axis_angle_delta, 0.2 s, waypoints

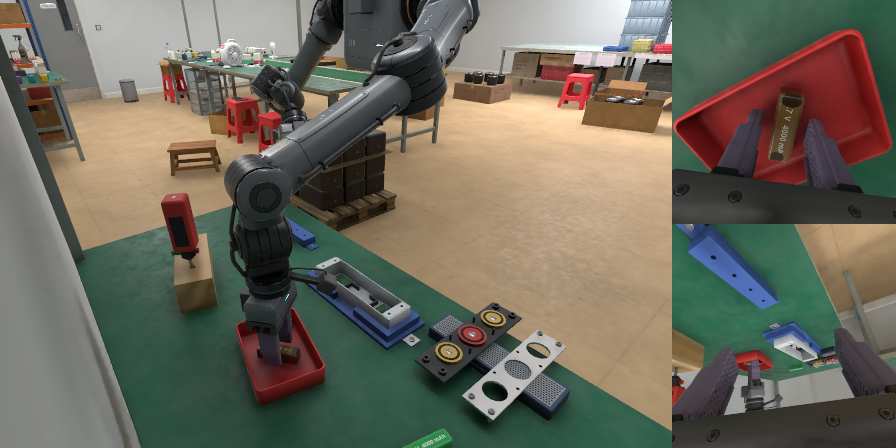R 304 54 162, 11 64 -76, -98 18 1, 94. L 551 474 29, -1 0 -100, 66 75 0, 42. Base. Camera 685 951 515, -41 -78 -47, -88 47 -2

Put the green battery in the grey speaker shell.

right position: 0.0 0.0 0.0
left position: 0.0 0.0 3.0; rotation: 0.45 -0.47 -0.76 0.5; gripper: 5.0
base: 0.0 0.0 0.0
